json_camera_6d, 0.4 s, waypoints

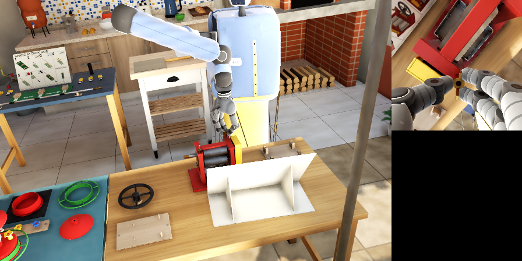R 144 4 1540, 11 85 52, -71 -30 64, 7, tips 0 -16 177, 15 15 178, -15 13 178. Base. Camera 1039, -11 -85 -52
{"arm": {"position": [0.144, 0.004, 1.540], "rotation": [-0.695, 0.437, -0.571, -0.711, -0.299, 0.636], "gripper": 0.007, "thumb": [0.000, -0.016, 0.177], "index": [0.015, 0.015, 0.178], "middle": [-0.015, 0.013, 0.178]}, "base": [0.000, 0.000, 0.000]}

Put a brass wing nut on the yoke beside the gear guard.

{"arm": {"position": [0.146, 0.012, 1.545], "rotation": [-0.689, 0.435, -0.580, -0.716, -0.285, 0.637], "gripper": 0.000, "thumb": [0.000, -0.009, 0.174], "index": [0.015, 0.011, 0.176], "middle": [-0.015, 0.008, 0.176]}, "base": [0.000, 0.000, -0.001]}
